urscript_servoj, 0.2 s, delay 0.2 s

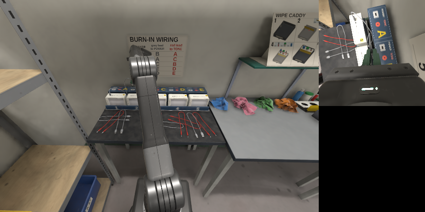R joints -17 53 32 28 84 -68, 737 255 209, 4 50 -86, 100 -9 0, 6. Torso joints 368. Base. Head 3 38. Camera -82 5 623, 79 4 -62, 5 -100 0
servoj([-0.2944, 0.9201, 0.5555, 0.4918, 1.4644, -1.1941])
rq_move(240)
set_torso([0.368])
set_base([0.000, 0.000, 0.0000])
set_head([0.0522, 0.6623])

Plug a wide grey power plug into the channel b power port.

servoj([-0.2197, 1.1082, 0.3545, 0.7362, 1.5150, -1.3536])
rq_move(255)
set_base([0.000, 0.000, -0.0005])
